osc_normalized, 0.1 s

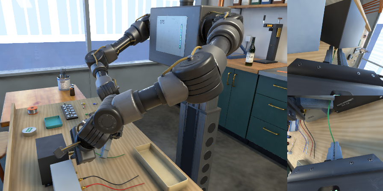R 530 153 26, 51 55 -66, 31 -83 -46, 1. L 637 154 73, 18 -70 -69, -3 -71 70, 15. Base. Camera 758 802 512, -49 -80 -34, -86 52 2

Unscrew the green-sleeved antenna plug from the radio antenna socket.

[0.000, 0.000, 0.000, 0.000, 0.000, 0.000, 1.00, -0.002, -0.002, 0.004, 0.223, -0.009, 0.002, 0.59, 0.000, 0.000, 0.000]
